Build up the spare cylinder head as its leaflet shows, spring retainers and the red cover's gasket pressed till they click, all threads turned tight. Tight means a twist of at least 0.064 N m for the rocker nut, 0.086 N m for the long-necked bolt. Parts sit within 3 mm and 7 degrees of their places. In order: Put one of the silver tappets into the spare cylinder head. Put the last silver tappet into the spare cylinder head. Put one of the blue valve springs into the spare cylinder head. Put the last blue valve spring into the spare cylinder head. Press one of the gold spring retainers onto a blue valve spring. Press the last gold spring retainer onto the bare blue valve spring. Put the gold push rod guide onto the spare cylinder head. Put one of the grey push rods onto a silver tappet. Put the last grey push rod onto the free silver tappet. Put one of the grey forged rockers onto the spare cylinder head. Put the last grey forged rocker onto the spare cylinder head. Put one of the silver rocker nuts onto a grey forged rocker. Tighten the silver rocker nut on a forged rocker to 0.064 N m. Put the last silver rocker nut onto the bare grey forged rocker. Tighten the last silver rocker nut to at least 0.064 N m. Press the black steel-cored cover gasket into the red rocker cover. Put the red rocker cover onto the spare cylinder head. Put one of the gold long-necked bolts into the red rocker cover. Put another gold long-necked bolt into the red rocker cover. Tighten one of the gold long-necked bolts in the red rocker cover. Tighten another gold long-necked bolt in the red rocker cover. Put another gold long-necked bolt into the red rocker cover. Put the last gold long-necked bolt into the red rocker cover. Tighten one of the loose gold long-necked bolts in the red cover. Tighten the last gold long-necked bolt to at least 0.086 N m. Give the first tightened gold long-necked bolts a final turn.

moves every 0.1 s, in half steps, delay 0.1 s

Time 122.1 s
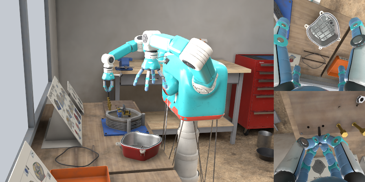C515 R457628734500600500436500423001t500494624i508500623m500509624r493500623e509552779 L519579583500600500597500475126t500573623i573500623m500427623r427500623e557534522

R544476405e475480468
R544476405
R545476403500502500500
R544476405
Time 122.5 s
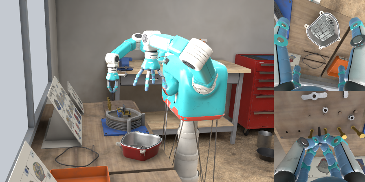C515 R466623713500600501436501424001t500494624i508500623m500509624r493500623e502549771 L519579583500600500597500475126t500573623i573500623m500427623r427500623e557534522

R543476406
R544476405
R544476405499502501500e466478433
R545476406e469476425
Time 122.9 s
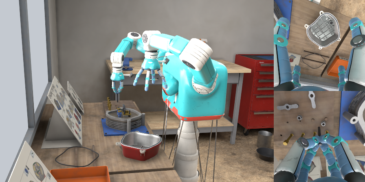C515 R475618691500600500435500424001t500494624i508500623m500509624r493500623e494545758 L519579583500600500597500475126t500573623i573500623m500427623r427500623e557534522

R544476405e472478419
R544476405
R543476406500502500500
R544478407
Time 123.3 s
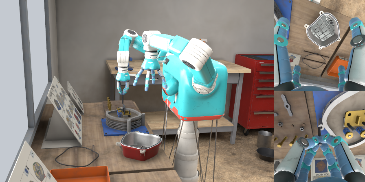C515 R485614670500600500434500425001t500494624i508500623m500509624r493500623e489540739 L519579583500600500597500475126t500573623i573500623m500427623r427500623e557534522

R540480412
R529494435
R519508462e498498458
R509508483
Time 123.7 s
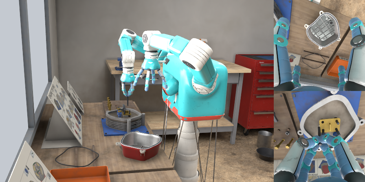C515 R491613656500600500434501425001t500494624i508500623m500509624r493500623e487539724 L519579583500600500597500475126t500573623i573500623m500427623r427500623e557534522

R504502496
hold
Ri484501490r515501491
hold
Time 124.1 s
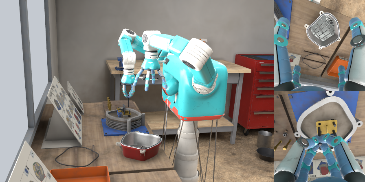C515 R492613655500600500434500425001t500494624i508500623m500509624r493500623e487539724 L519579583500600500597500475126t500573623i573500623m500427623r427500623e557534522

Ri484501490r515501491
R501500501i484501490r515501490
R501504501499502501500i484501490r515501490
R501506501496502501500i484501490r515501491
R503508500496500501500i484501490r515501491
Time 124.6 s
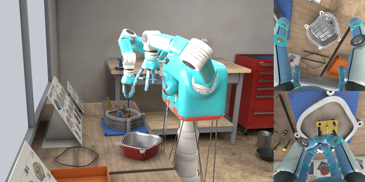C515 R492615655500600499434499425001t500494624i508500623m500509624r493500623e487540724 L519579583500600500597500475126t500573623i573500623m500427623r427500623e557534522

R503508500i484501490r515501491
R501508501497500500500i484502490r515502491
R501508501496500501500i484502490r515502491
R503508503i484502490r515502491
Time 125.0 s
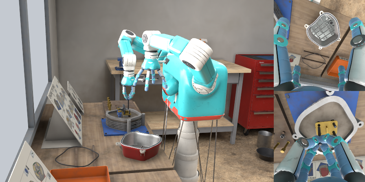C515 R492617655499600496434497425001t500494624i508500623m500509624r493500623e486541725 L519579583500600500597500475126t500573623i573500623m500427623r427500623e557534522

R503508503497500500500i484502490r515502491
R503508500i484502490r515502491
R501508499i484502490r515502490
R500510500i484502490r515502490
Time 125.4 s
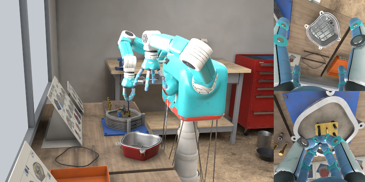C515 R492619655499600495434496425001t500494624i508500623m500509624r493500623e486542725 L519579583500600500597500475126t500573623i573500623m500427623r427500623e557534522

R501510501i484502490r515502490
R503508500i484502490r515502491
R503508500i484502490r515502491
R500508500i484502490r515502491
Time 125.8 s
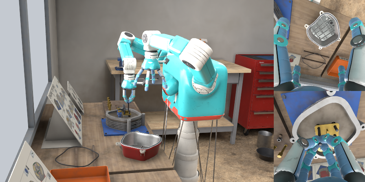C515 R492622655499600495434496425001t500494624i508500623m500509624r493500623e485544725 L519579583500600500597500475126t500573623i573500623m500427623r427500623e557534522

R500508500i484502490r515502491
R503508500i484502490r515502491
R503508500i484502490r515502491
R501508501i484502490r515502491
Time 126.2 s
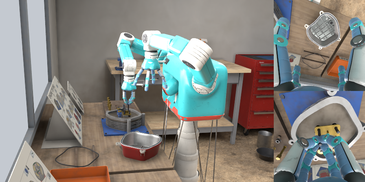C515 R492624655499600495434496425001t500494624i508500623m500509624r493500623e484545725 L519579583500600500597500475126t500573623i573500623m500427623r427500623e557534522

R500508500i484502490m501480487r515502491
R503508500i484502490m501480487r515502491
R503508500i484502490m501480487r515502491
R500508500i484502490r515502491
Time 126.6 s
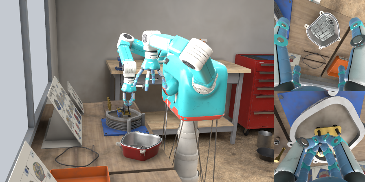C515 R492627655499600495434496425001t500494624i508500623m500509624r493500623e484547724 L519579583500600500597500475126t500573623i573500623m500427623r427500623e557534522

R500508500i484502490m501480488r515502491
R503508500i484502490m501480487r515502491
R503508500i484502490m501480487r515502491
R500508500i484502490m501480487r515502491
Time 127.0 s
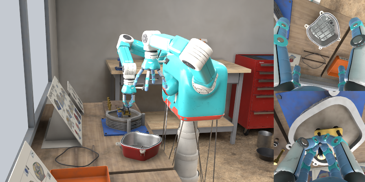C515 R492629655499600495434496425001t500494624i508500623m500509624r493500623e484548724 L519579583500600500597500475126t500573623i573500623m500427623r427500623e557534522

R500508500i484502490m501480487r515502491
R501508499i484502490m501480487r515502491
R503508500499500501500i484502490m501480487r515503491
R501508501i484502490m501480487r515503491
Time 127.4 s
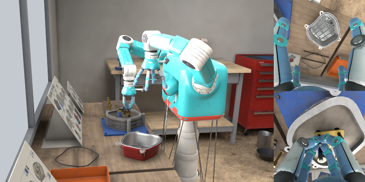C515 R492631655499600495434495425001t500494624i508500623m500509624r493500623e483550723 L519579583500600500597500475126t500573623i573500623m500427623r427500623e557534522

R500506500i484503490m501480487r515503491
Ri484503490m501480487r515503491
Ri484503490r515503491
Ri484503490m501480488r515503491
Ri484503490m501480488r515503491
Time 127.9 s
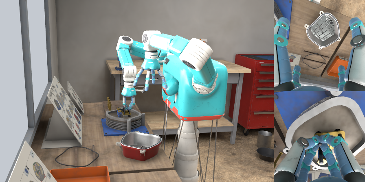C515 R492632655499600495434495425001t500494624i508500623m500509624r493500623e483550723 L519579583500600500597500475126t500573623i573500623m500427623r427500623e557534522

Rt500507497i492501496m500489495r508501496
Rt500499500i499500500m500499500r501500500
Rt500499500i501500500m500501500r499500500
Rt500498499i503500499m500503499r497500499
Rt500497499i504500499m500504499r496500499
Rt500491499i508500500m500508499r492500500
Rt500491499m500506499
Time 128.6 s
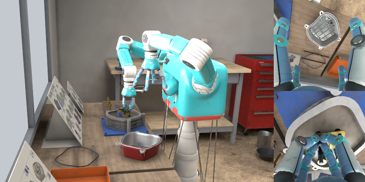C515 R492633655499600495434495425008t500490624i511500623m500512624r489500622e483550723 L519579583500600500597500475126t500573623i573500623m500427623r427500623e557534522

Rt500495500i504500501m500503500r496500501
Ri501500500
hold
R501488501
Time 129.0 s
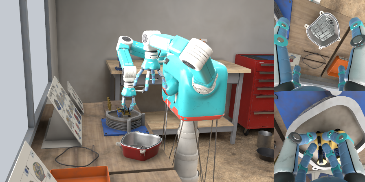C515 R492633655499600495434495425020t500483624i516500623m500517623r484500623e483550723 L519579583500600500597500475126t500573623i573500623m500427623r427500623e557534522

R501468501e507478502
R501458513503496500500
R501460533503490500500
R501480555501488499500
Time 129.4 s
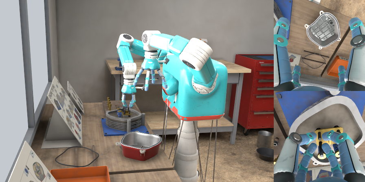C515 R492627657499600496435496424019t500484624i516500623m500516623r484500623e485545727 L519579583500600500597500475126t500573623i573500623m500427623r427500623e557534522

R500508575501490499500
R501530585503490500500
R500536586503490500500
R500536586503490500500e517514572
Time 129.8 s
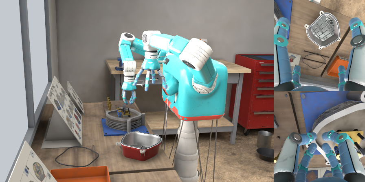C515 R492630674499600497442497419019t500484624i516500623m500516623r484500623e487548743 L519579583500600500597500475126t500573623i573500623m500427623r427500623e557534522

R500536586503490500500e521514571
R501536585501490499500e526516573
R500536586501490499500
R500534578503492500500
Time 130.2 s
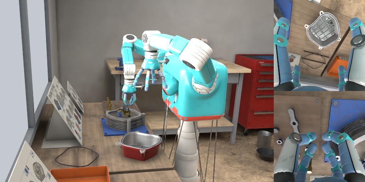C515 R491638693500600498448499414019t500484624i516500623m500516623r484500624e493551759 L519579583500600500597500475126t500573623i573500623m500427623r427500623e557534522

R502530562503494500500
R501522541503496500500
hold
R500500503
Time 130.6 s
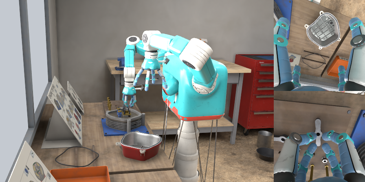C515 R491644705500600500452500412019t500484624i516500623m500516623r484500624e496554766 L519579583500600500597500475126t500573623i573500623m500427623r427500623e557534522

hold
hold
R503500500t500494500i506500500m500506500r494500500
R503504500
R503508500
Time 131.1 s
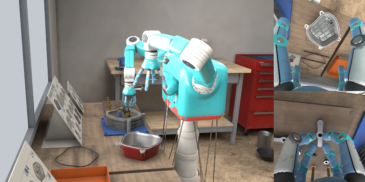C515 R491645705500600500452500412024t500481624i518500623m500519623r481500623e496555766 L519579583500600500597500475126t500573623i573500623m500427623r427500623e557534522

R501508499
R501508499
R503508500
R503508500
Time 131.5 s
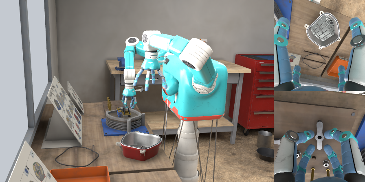C515 R491647704500600500452500412031t500478624i522500623m500522623r478500624e495556765 L519579583500600500597500475126t500573623i573500623m500427623r427500623e557534522

R501508501
R500508500
R500508500
R500508500
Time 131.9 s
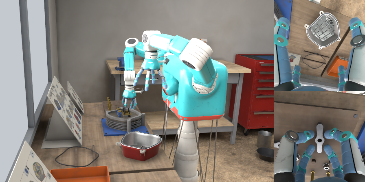C515 R491650704500600500452500412031t500478624i522500623m500522623r478500624e494558765 L519579583500600500597500475126t500573623i573500623m500427623r427500623e557534522

R503508500
R503506500
R501498501
hold
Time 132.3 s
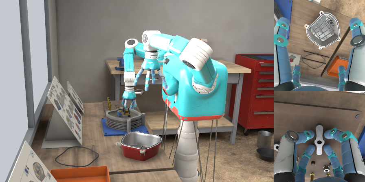C515 R491651704500600500452500412031t500478624i522500623m500522623r478500623e494558765 L519579583500600500597500475126t500573623i573500623m500427623r427500623e557534522

hold
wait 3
Rt500505500i496500500m500496500r505500500
R503498500t500506500i495500500m500495500
Rt500506500i495500500m500495500r506500500
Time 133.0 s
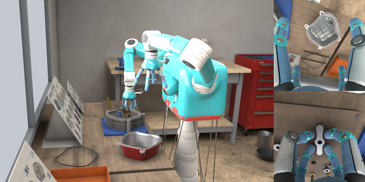C515 R491651704500600500452500412025t500481624i519500623m500520623r481500623e494558765 L519579583500600500597500475126t500573623i573500623m500427623r427500623e557534522

Rt500506500i495500500m500495500r506500500
Rt500506500i495500500m500495500r506500500
Rt500502500i495500500m500495500r506500500
Rt500504498i496500498m500496498r504500498
Rt500507496i490500495m500490495r510500495
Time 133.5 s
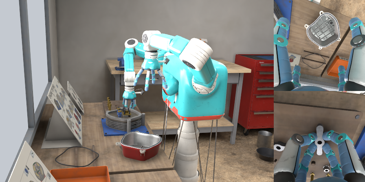C515 R492651704500600500452500412017t500486624i516500624m500516624r485500624e494558765 L519579583500600500597500475126t500573623i573500623m500427623r427500623e557534522

Rt500511493i485500491m500485491r515500491
Rt500511494i485500492m500485492
R501494499
R500476497
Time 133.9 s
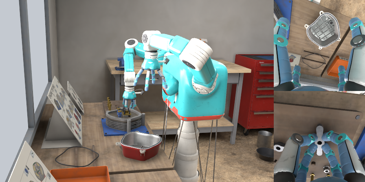C515 R492651704500600500452500412014t500487623i515500623m500515623r486500623e494558765 L519579583500600500597500475126t500573623i573500623m500427623r427500623e557534522

R500456489
R498446463500502500500
R495444435500504500500
R493442421500504500500
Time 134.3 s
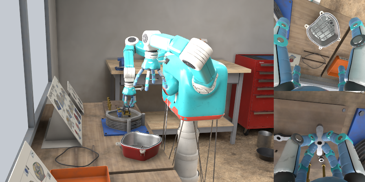C515 R491640696500600500450500413014t500487623i515500623m500515623r486500623e493553760 L519579583500600500597500475126t500573623i573500623m500427623r427500623e557534522

R496440418500504500500
R496440418e480466428
R496442418500504500500
R496444415
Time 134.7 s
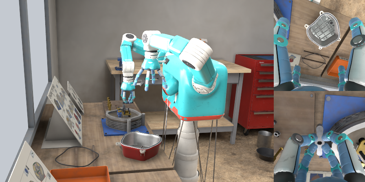C515 R489628678500600500448500415014t500487623i515500623m500515623r486500623e488546744 L519579583500600500597500475126t500573623i573500623m500427623r427500623e557534522

R494448414500504500500
R493458409
R494470405499504501500e493490412
R496484404e496496409
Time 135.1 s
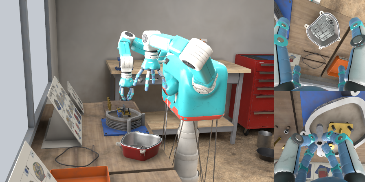C515 R488619658500600500446500416014t500487623i515500623m500515623r486500623e485543726 L519579583500600500597500475126t500573623i573500623m500427623r427500623e557534522

R496494409499502501500
R497508436500502500500
R499518465500502500500
R500514486
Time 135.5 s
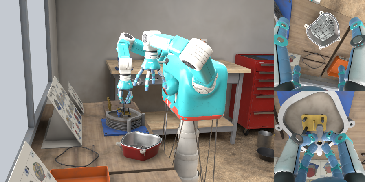C515 R487621643501600500444501417014t500487623i515500623m500515623r486500623e485546712 L519579583500600500597500475126t500573623i573500623m500427623r427500623e557534522

hold
hold
hold
R501500501
R501504501499500499500
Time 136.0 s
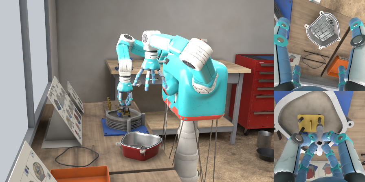C515 R487621643500600500444500417014t500487623i515500623m500515623r486500623e485546711 L519579583500600500597500475126t500573623i573500623m500427623r427500623e557534522

R503506503
R503506503499500499500
R503508500
R503508500
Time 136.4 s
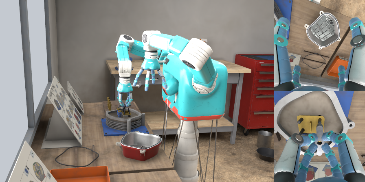C515 R487623643501600499444500417014t500487623i515500623m500515623r486500623e484548712 L519579583500600500597500475126t500573623i573500623m500427623r427500623e557534522

R501508501
R501508501
R501508499
R501508499
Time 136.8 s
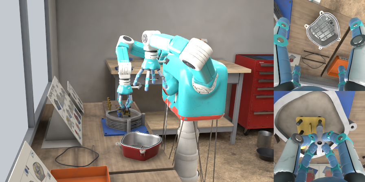C515 R487626643502600499444500417014t500487623i515500623m500515623r486500623e484549711 L519579583500600500597500475126t500573623i573500623m500427623r427500623e557534522

R503506500
R503506500
R503506500
hold
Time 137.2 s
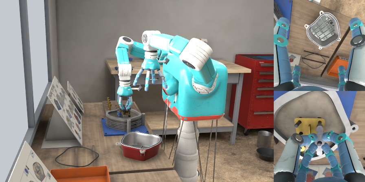C515 R487628643501600499444500417014t500487623i515500623m500515623r486500623e483550711 L519579583500600500597500475126t500573623i573500623m500427623r427500623e557534522

hold
Rt500508496i489499494m500490495r511499494
Rt500503499i496500499m500496499r504500499
Rt500499500i501500500m500501500r499500500
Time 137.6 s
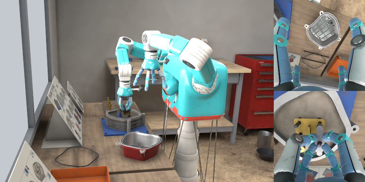C515 R487628643501600499444500417014t500487623i515500623m500515623r486500623e483550711 L519579583500600500597500475126t500573623i573500623m500427623r427500623e557534522

Rt500498500i502500500m500502500r498500500
Rt500497499i503500499m500503499r497500499
Rt500496500i504500500m500504500r496500500
Rt500494500i506500500m500506500r494500500
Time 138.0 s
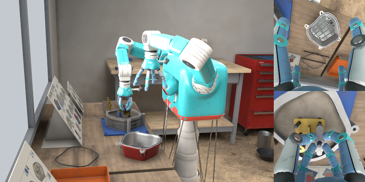C515 R487628643501600499444500417020t500484623i517500623m500518623r483500623e483551711 L519579583500600500597500475126t500573623i573500623m500427623r427500623e557534522

Ri504500500m500503500
Ri502500500r497500500
hold
R500494500
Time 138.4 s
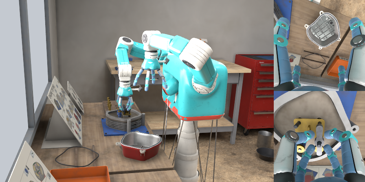C515 R487628643501600499444500417029t500478623i522500623m500521623r478500623e483551711 L519579583500600500597500475126t500573623i573500623m500427623r427500623e557534522

R500474500500496500500
R500454503500492500500
R501450516500480500500e507472521
R499454531500468500500e505476534
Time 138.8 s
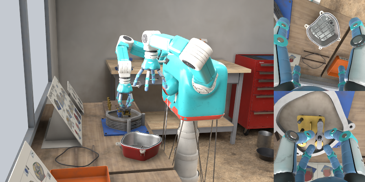C515 R487621644501600499451500413029t500478623i522500623m500521623r478500623e484547714 L519579583500600500597500475126t500573623i573500623m500427623r427500623e557534522

R498470549500464500500e502486554
R498486566500464500500e500494566
R497496575500462500500e502500574
R496500576500462500500e504506574
